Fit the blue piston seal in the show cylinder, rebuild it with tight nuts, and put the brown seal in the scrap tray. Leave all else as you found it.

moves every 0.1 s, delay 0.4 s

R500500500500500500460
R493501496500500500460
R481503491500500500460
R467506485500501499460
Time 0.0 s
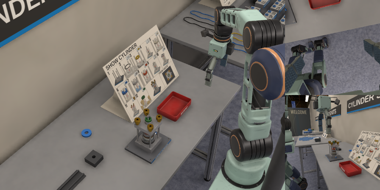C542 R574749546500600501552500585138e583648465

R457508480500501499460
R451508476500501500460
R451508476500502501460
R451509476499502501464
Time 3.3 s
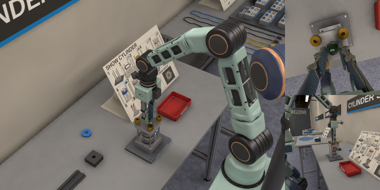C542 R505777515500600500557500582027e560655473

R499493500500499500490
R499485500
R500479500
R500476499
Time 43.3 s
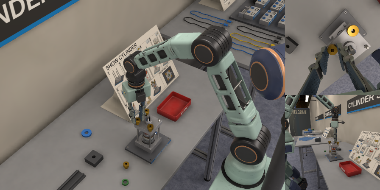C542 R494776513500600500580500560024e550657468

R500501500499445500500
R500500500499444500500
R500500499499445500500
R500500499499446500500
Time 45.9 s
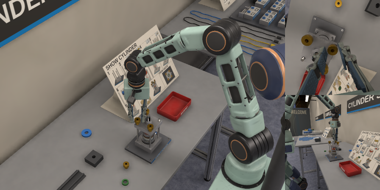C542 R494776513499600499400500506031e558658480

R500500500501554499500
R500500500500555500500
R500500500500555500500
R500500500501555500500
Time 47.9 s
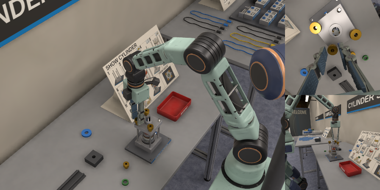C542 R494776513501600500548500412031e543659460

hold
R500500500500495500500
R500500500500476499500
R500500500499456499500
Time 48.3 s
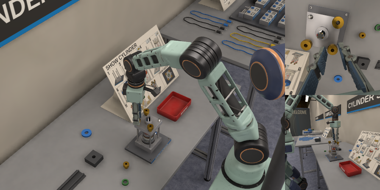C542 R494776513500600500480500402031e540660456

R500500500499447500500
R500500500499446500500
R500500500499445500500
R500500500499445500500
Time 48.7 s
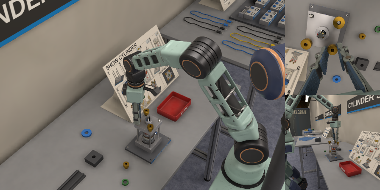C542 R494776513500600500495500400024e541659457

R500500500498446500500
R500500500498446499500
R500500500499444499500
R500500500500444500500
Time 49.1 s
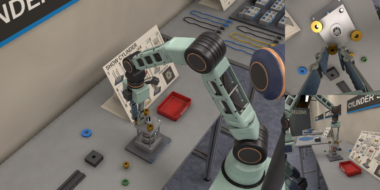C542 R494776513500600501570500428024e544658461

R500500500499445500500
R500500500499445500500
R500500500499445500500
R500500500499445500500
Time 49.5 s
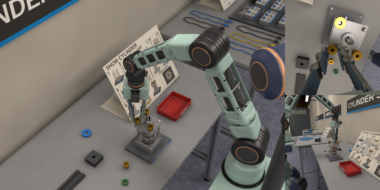C542 R494776513500600500599500513024e548657466

R500500500499446500500
R500500500499446500500
R500500500499444501500
R500500500499446500500
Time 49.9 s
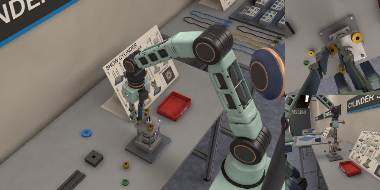C542 R494776513500600500565500576024e551657469

R500500500499444500500
R500500500499445500490
R500500500499445500500
R500500500499445500500
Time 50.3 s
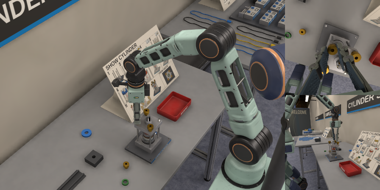C542 R494776513500600501478499597024e554657474

R500500500499445500500
R500500500499444500500
R500500500499445500500
R500499500499449500500
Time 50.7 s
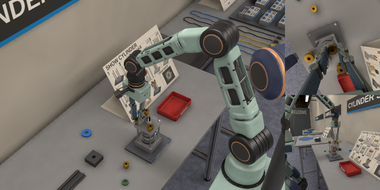C542 R494776513500600501413499550023e557657478

R500499500500468500500
hold
hold
hold
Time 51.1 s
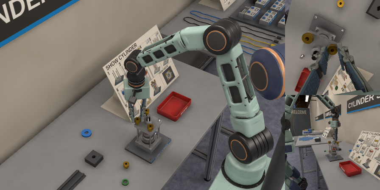C542 R494776513500600500402500479023e559658482

R500499500500500500510
R500500500500504500507
R500500500500524500500
R500500499500544500500
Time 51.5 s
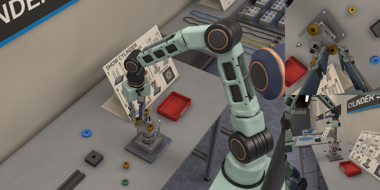C542 R494776513500600500412500452023e560659483

R500500499500554500500
R500500500501555500500
R500500501501555499500
R500500500500554499500
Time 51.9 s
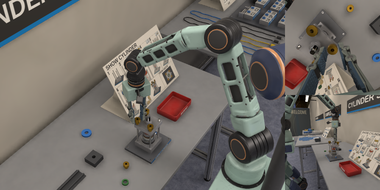C542 R494776514500600500403500475031e559658481

R500501500500554500500
R500500500501554500500
R500500500501555500500
R500500500500555500500
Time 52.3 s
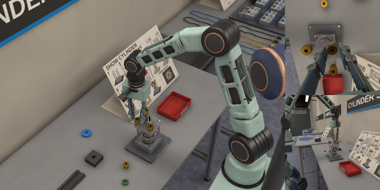C542 R494776513500600500416500555031e556657477

R500500500500555499500
R500500500500556499500
R500500499501554500500
R500500500501555500500
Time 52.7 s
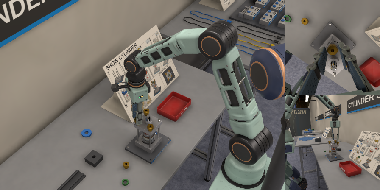C542 R494776513499600500483499598031e553657473

R500500500500555500500
R500500500500555500500
R500500500501554500500
R500500500501555500500
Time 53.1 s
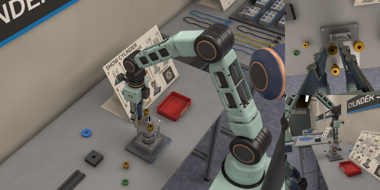C542 R494776513500600500553500585031e551657470

R500500500501556500500
R500500500501556500500
R500500500500555500500
R500500500500554500500
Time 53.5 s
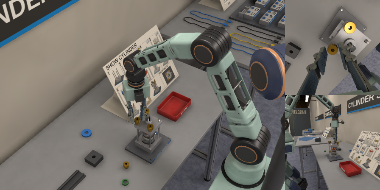C542 R494776513500600500600500508031e548657465

R500500500501555500500
R500500500501551500500
R501500500501533500500
R500500500500511500485
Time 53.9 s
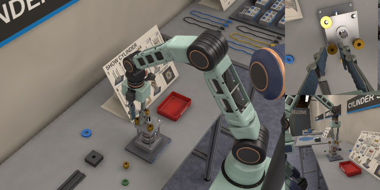C542 R494776513500600500573500432031e544658461

hold
R500500500500495500500
R500500500500476500500
R500500500500456500500
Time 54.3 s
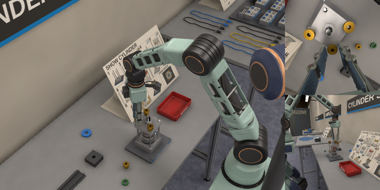C542 R494776513500600500521500402031e542659459

R500500500499448500500
R500500500499446500500
R500500500499445500500
R500500500499445500500
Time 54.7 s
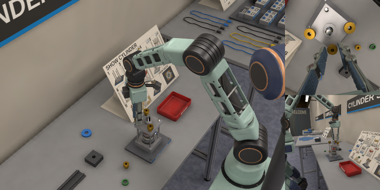C542 R494776513500600500545500411025e544658460

R500500500499445500500
R500500500499444499500
R500500500499445500500
R500500500499445500500
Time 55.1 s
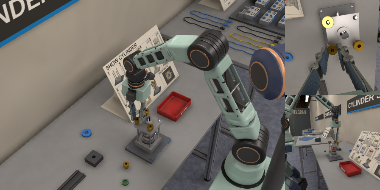C542 R494776513500600500596500471023e547657464

R500500500500445500500
R500500500499446500500
R500500500499445500500
R500500500499445500500
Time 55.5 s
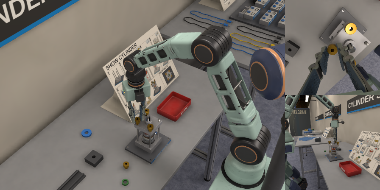C542 R494776513500600500585500553023e550657468

R500500500499446501500
R500500500499446501500
R500500500499446500500
R500500500499445500500
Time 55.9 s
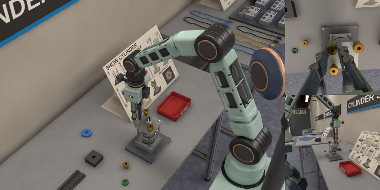C542 R494775513500600500528500596023e552657471

R500500500499444500500
R500500500499446500500
R500500500500445500500
R500500500500444500500
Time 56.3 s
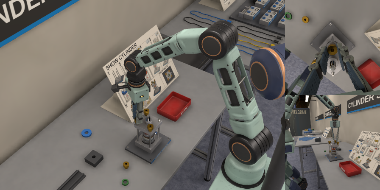C542 R494775513500600500440500580023e556657476

R500500500499445500500
R500500500499450500490
R500500500500469500500
R500500500500488501500
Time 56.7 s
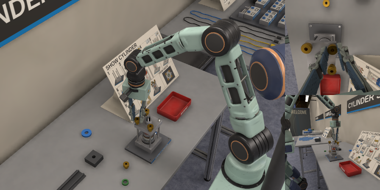C542 R494775513500600500402500520023e558658479

hold
hold
hold
hold
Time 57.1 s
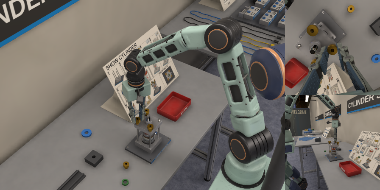C542 R494775513500600500412500452023e560659483

R500500500500501500510
R500500500500505500508
R500500500500523500500
R500500500500543500500
R500500500500554500500
R500500500500555500500
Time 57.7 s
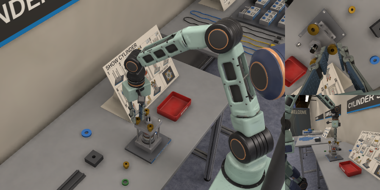C542 R494775513500600500412500452023e560659483

R500500500500555500500
R500500500501554499500
R500500499501554499500
R500500499500554500500
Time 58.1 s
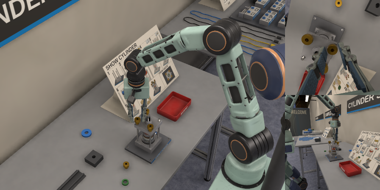C542 R494775513500600500401500516031e558658479

R500500500500554500500
R500500501500554499500
R499500500501554499500
R500500500501555500500
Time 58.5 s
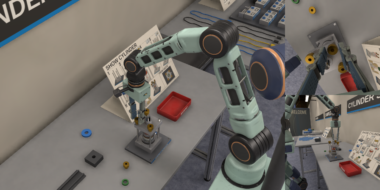C542 R494775513500600500445500584031e555657475

R500500500501555500500
R500500500500555500500
R500500500500554500500
R500500500501554500500
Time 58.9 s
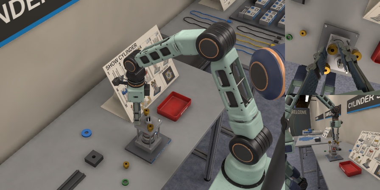C542 R494776513500600500524500597031e552657471

R500500500501555500500
R500500500501556500500
R500500500500554500500
R500500500500554500500
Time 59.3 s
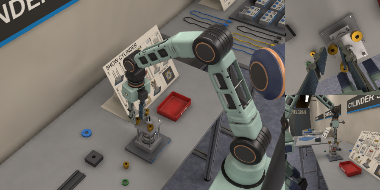C542 R494776513500600500583500556031e550657468

R500500500501555500500
R500500500501554500500
R500500500501554500500
R500500500501551500500
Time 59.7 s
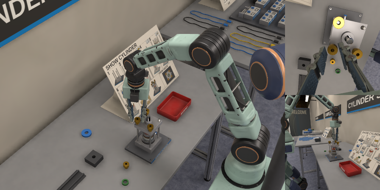C542 R494775513500600500594500466031e546658463

R500500500500531500500
R501500500500511500484
hold
R500500499500495500500
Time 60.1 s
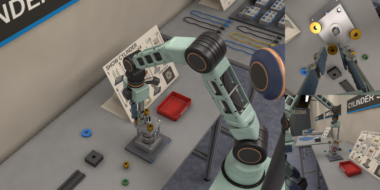C542 R494776513500600500539500408031e543658459

R499500500500476500500
R499500500499456500500
R499500500499446500500
R499500500499444500500
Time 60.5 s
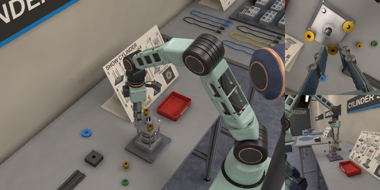C542 R494776513500600500522500402024e543659459

R500500499499445500500
R500500499499445500500
R500500499499445499500
R500500499499446499500
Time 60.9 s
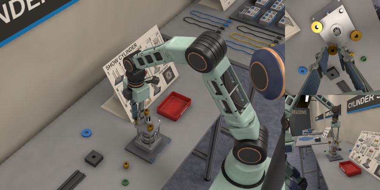C542 R494775513500600501577500436024e546658462

R500500499499444499500
R500500499499444499500
R500500499499445499500
R500500499499445500500
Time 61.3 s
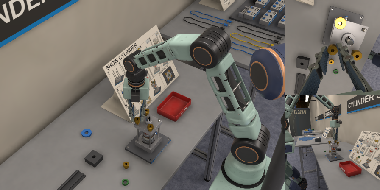C542 R494775514500600501599500512024e549657466

R500500499499445500500
R500500499499445500500
R501500500499445500500
R501500500499445500500
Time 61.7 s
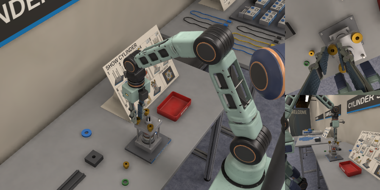C542 R494775513500600501565499576024e551657469

R501500500499445500500
R501500500499444499500
R501500500499445499500
R501500500499445500500
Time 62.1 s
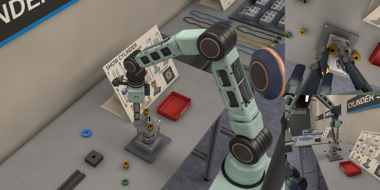C542 R494775513499600501488499599024e554657473

R500500500499445500500
R500500500499445500500
R500500501499445500500
R500500501500449500500e504502507
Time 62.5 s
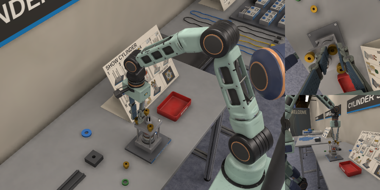C542 R494775513500600500413499549024e557657478

R500500501500469500500
R500500500500489500500
hold
hold
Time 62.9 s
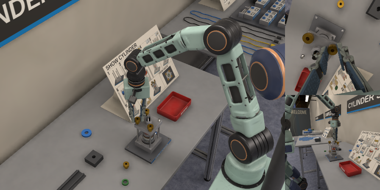C542 R494775513500600500405500469024e560658482

R500500501500500500510
R500500501500504500507
R500500500500524500500
R499500499500544500500
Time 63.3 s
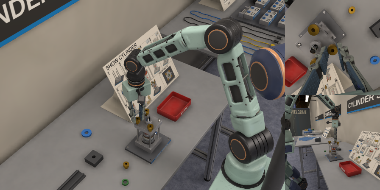C542 R494775513500600500412500452024e560658482

R499500499501553500500
R500500500501554500500
R500500500500554500500
R500500500500555499500
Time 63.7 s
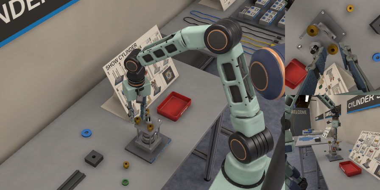C542 R494775514500600500406500466034e559658482

R500500500500554499500
R500500499501555500500
R500500500501555500500
R500500500500554500500
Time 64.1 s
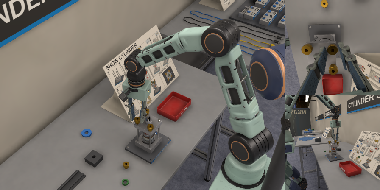C542 R494775513499600500411499546031e557657477

R500500500500554499500
R500500500500555499500
R500500500501555500500
R500500500501556500500
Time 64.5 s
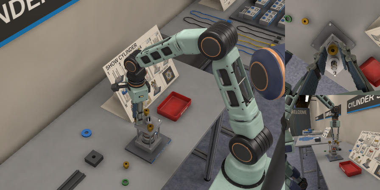C542 R494775513499600500474499597031e554657473

R500500500501554500500
R500500500500554500500
R500500500500554500500
R500500500501555500500
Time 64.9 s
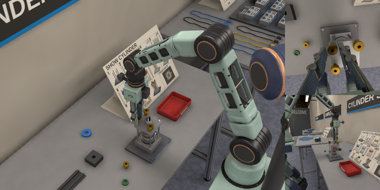C542 R494775513500600500562500579031e550657468

R500500500501554500500
R500500500501555500500
R500500500501554500500
R500500500500554500500
